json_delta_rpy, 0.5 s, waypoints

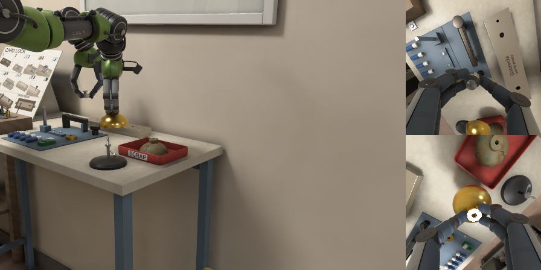R 584 -4 1003, -4 -5 -100, -61 -79 6, 16, tips 0 -17 145, 12 16 146, -12 15 147. L 618 214 1017, -10 3 -99, 95 -28 -10, 16, tips 0 17 145, 12 -15 146, -12 -16 146. Base. Camera 12 -927 1196, 70 68 -24, 70 -71 4

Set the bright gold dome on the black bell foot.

{"right": {"position": {"x": -72.1, "y": -94.2, "z": 14.3}, "rotation": {"roll": -0.2, "pitch": 0.4, "yaw": -7.5}, "grip": 0.01, "thumb": {"thumb_x": 0.0, "thumb_y": 11.1, "thumb_z": -4.0}, "index": {"index_x": 0.0, "index_y": -8.8, "index_z": -2.8}, "middle": {"middle_x": 0.0, "middle_y": -9.4, "middle_z": -3.1}}, "left": {"position": {"x": -0.2, "y": -0.8, "z": 0.5}, "rotation": {"roll": 0.1, "pitch": 0.0, "yaw": 0.0}, "grip": 0.01, "thumb": {"thumb_x": 0.0, "thumb_y": -14.2, "thumb_z": -5.2}, "index": {"index_x": 0.0, "index_y": 9.1, "index_z": -3.1}, "middle": {"middle_x": 0.0, "middle_y": 14.9, "middle_z": -5.9}}, "base": {"forward": 0.0, "left": 0.1, "turn_left": 0.0}}
